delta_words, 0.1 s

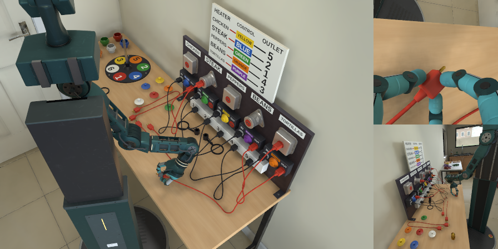R -102 1264 847, -57 78 26, 1 -31 95, 23, tips 0 -23 152, 13 8 152, -19 11 152. Base. Camera 1308, 1 73 68, 100 -1 0

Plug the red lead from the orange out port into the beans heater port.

R right 9 up 5 near 2 tipaway 2 cw 3 tipright 2 close 16t500510496i489493494m512490494 B500500500
